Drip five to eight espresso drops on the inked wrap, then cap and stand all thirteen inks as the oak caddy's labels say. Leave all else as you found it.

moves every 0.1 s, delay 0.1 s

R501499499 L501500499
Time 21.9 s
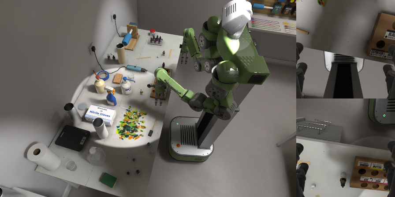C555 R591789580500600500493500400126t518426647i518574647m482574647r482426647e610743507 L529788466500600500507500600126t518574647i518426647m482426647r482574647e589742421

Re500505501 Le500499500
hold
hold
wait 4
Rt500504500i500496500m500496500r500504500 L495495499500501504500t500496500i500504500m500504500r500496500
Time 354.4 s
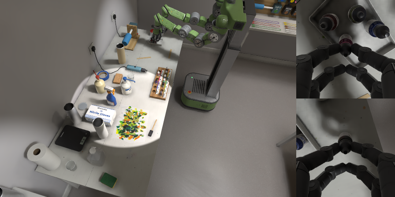C555 R553810708500600500562500578012t518486646i518514647m482506643r482494643e628760690 L533813674499600500579500561012t519514647i518485646m482493644r482507643e595755627

Rt500512495i503483493 L500484496500499500500m500499500r500501500e497492500
Ri503482493m500491496r500509496e498502500 L497477491500498500500i500508497e496487497
Rt500513494i503482492m500490495r500510495 L493477479500495500500t500494498e494491491
Ri503481492 L488481468500493500500
Ri503482492m500491496r500509496 L484487457500491500500i500509497m500501500r500499500
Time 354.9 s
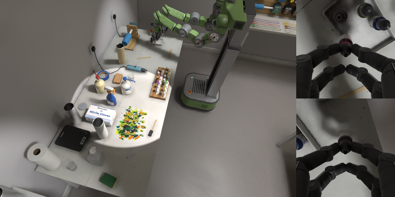C555 R554810708500600500562500578012t518486646i518514647m482506643r482494643e628760690 L531804668499600500576501565013t518514647i518485646m482493643r482508643e594752625

Ri503481492 L483492450500489500500
Ri503481491m500490495r500510495 L484494447500488500500
Ri503481491 L485494447499488500500
Ri503481491 L487494447499488500500i499508497m500499500r500501500e494501475
Ri503481491 L489495446500488500500i499508497e495503475
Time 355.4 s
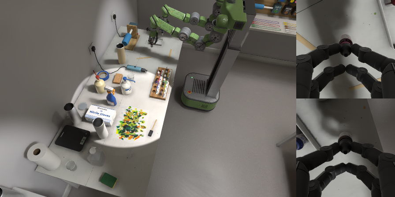C555 R553810708500600500562500578011t518486646i518514646m482506643r482494643e628760690 L522800643499600500561501579013t518514647i518485646m482493644r482508644e592751612

Ri503481491 L492495445500488500500i499508497e496503474
Ri503481491 L494494445500488500500
Ri503481491 L496494445500488500500
Rt500513494i503481491 L498494445499488500500
Ri503481491 L501494446499488499500
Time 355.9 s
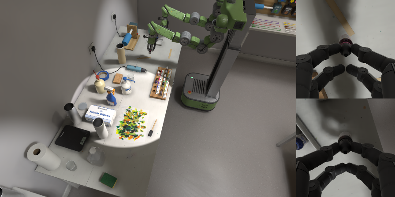C555 R553810708500600500562500578011t518486646i518514646m482506643r482494643e628760690 L517798614499600500542500591013t518514647i518485646m482492644r482509644e592752598

Ri503481491 L504494446499488499500i499509497m500501500r500499500
Ri503481491 L506494445500488500500i499509497e505501476
Ri503481491 L508494445500488500500i499509497e506503476
Ri503481491 L510494446499488500500i499508497
Ri503481491 L512493447499488500500t500493497i499509497m500501500r500499500
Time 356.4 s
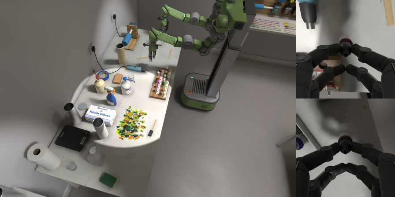C555 R553810708500600500562500578011t518486646i518514646m482506643r482494643e628761690 L520795585500600500522500598013t518514647i518485646m482493644r482508644e595752585

Ri503481491 L516494448499488500500t500494497i499508497m500500501r500500501
Ri503481491 L517493449500488500500i498508497
Ri503481491 L520494449500488500500i498509497m500501500r500499500
Ri503481492 L522494450499489500500i498508497m500500499r500500499
Ri503481492 L522494454499489499500i498509497m500501499r500499499
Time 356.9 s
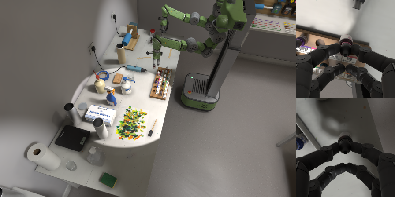C555 R553810707500600500562500578011t518486646i518514646m482506643r482494643e628760690 L528792557499600500500500600013t518514646i518485646m482493644r482508645e601750573

Ri503481491 L521494460500490499500i498508497m500500499r500500499
Ri503480491 L516496472500493500500t501493497i498510496m500501499r500499499
Ri503481491 L510498484499496500500i498510496m500502499r500498499
Ri503481491 L505498493499498500500t500492497i498511496m500503499r500497499
Ri503481491 Li498512496
